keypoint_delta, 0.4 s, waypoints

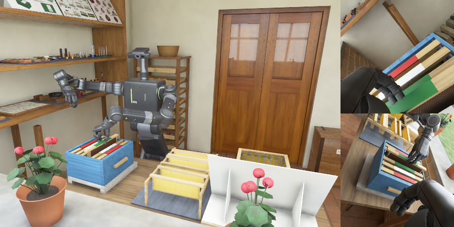R -665 414 1626, 0 100 0, 74 0 -67, 28, tips 15 25 124, 23 67 126, 7 68 125, -10 40 66, -21 39 59. L -390 552 1327, -6 100 2, 91 6 -40, 16, tips 14 -31 124, 23 -62 125, 5 -62 125, -10 -43 56, -22 -42 51. Base. Camera 785, 0 27 96, 100 -1 0

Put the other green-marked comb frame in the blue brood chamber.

R500500500504500497497500503t500500500i500500500m500500500r500500500l499500499 L500508500486499507513501495t502474490i498512496m500513494r500501500l500500500 B500500500
